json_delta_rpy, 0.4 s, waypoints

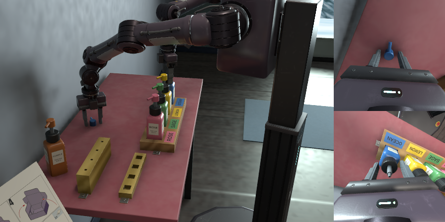R 430 -106 149, 0 0 -100, -74 68 0, 60. L 623 182 15, 0 0 -100, -62 -79 0, 49. Base. Camera -302 1251 762, 43 -79 -45, -88 -48 1

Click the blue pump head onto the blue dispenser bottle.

{"right": {"position": {"x": 0.0, "y": 0.1, "z": 0.0}}, "left": {"position": {"x": 0.4, "y": 0.2, "z": 0.2}, "grip": 0.13}, "base": {"forward": 0.1, "left": -0.2, "turn_left": 0.0}}
